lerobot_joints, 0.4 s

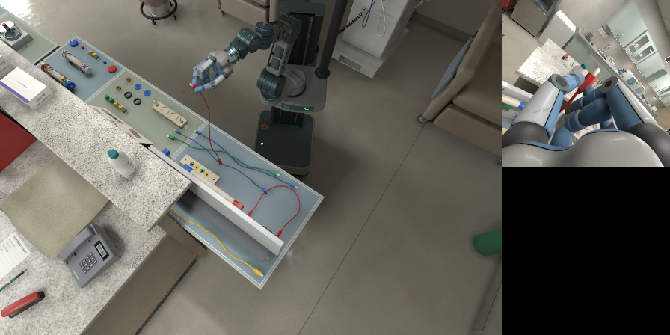R joints 41 -14 -33 105 13 25 85, 513 -350 1420, 78 -61 -13, -62 -79 2, 4, tips 0 -17 163, -17 0 125, 0 6 153, 23 0 95. Torso joints 579. Base. Camera 1176 -28 2247, -40 -9 -91, -15 99 -3
{"j1.pos": 40.7, "j2.pos": -13.8, "j3.pos": -32.8, "j4.pos": 104.8, "j5.pos": 12.5, "j6.pos": 24.8, "j7.pos": 84.7, "grip.pos": 3, "thumb_x.pos": 0.0, "thumb_y.pos": -17.1, "thumb_z.pos": 163.1, "index_x.pos": -16.6, "index_y.pos": 0.0, "index_z.pos": 125.0, "middle_x.pos": 0.0, "middle_y.pos": 6.1, "middle_z.pos": 152.6, "ring_x.pos": 22.6, "ring_y.pos": 0.0, "ring_z.pos": 95.5, "t1.pos": 579.2, "forward.pos": 0.0, "left.pos": 0.0, "turn_left.pos": 0.0}

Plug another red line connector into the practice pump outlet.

{"j1.pos": 41.8, "j2.pos": -19.5, "j3.pos": -34.1, "j4.pos": 111.8, "j5.pos": 5.6, "j6.pos": 30.5, "j7.pos": 86.1, "grip.pos": 0, "thumb_x.pos": 0.0, "thumb_y.pos": 9.3, "thumb_z.pos": 149.1, "index_x.pos": -20.2, "index_y.pos": 0.0, "index_z.pos": 120.5, "middle_x.pos": 0.0, "middle_y.pos": -14.7, "middle_z.pos": 137.9, "ring_x.pos": 23.4, "ring_y.pos": 0.0, "ring_z.pos": 98.9, "t1.pos": 579.2, "forward.pos": 0.0, "left.pos": 0.0, "turn_left.pos": 0.0}
